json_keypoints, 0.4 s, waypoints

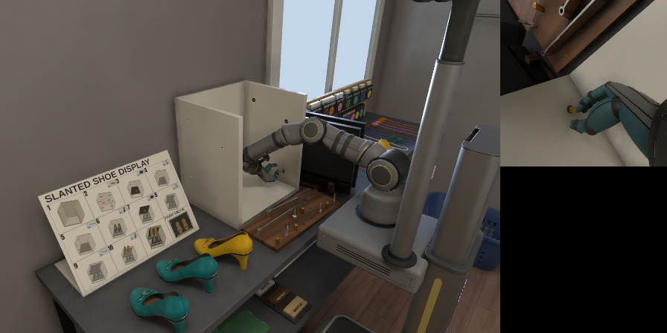R 538 -92 91, 3 -100 -1, -26 1 -97, 17, tips 12 22 105, 18 46 103, 6 57 105. Base. Camera -232 986 773, 58 -68 -45, -76 -65 2
{"arm": {"points": [534.6, 28.2, 93.1, 543.2, -91.8, 109.5, 533.5, -91.7, 73.5], "thumb": [12.1, 21.7, 104.9], "index": [18.5, 46.3, 102.7], "middle": [5.8, 56.9, 105.3]}, "base": [0.0, 0.0, 0.000]}

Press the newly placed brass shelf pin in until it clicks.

{"arm": {"points": [534.3, 28.0, 91.8, 545.1, -92.0, 116.3, 531.1, -91.8, 64.2], "thumb": [12.3, 21.7, 104.9], "index": [23.8, 80.5, 105.9], "middle": [5.6, 57.4, 105.5]}, "base": [-0.1, -0.2, -0.001]}
